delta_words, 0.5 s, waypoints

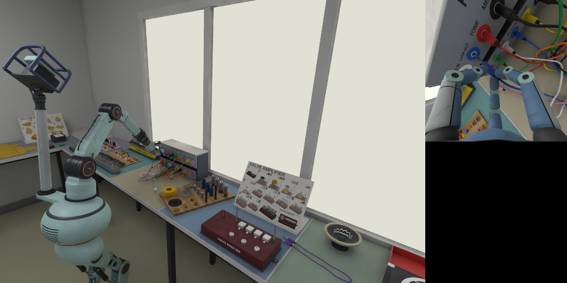R -427 704 1791, 46 77 43, -47 63 -62, 12, tips 0 -25 146, 9 1 143, -9 1 143. Base. Camera 857, 1 31 95, 100 -2 0

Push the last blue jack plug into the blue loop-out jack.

R right 6 away 7 tipaway 0 close 12t500500500i488499494m513499494 B500500500
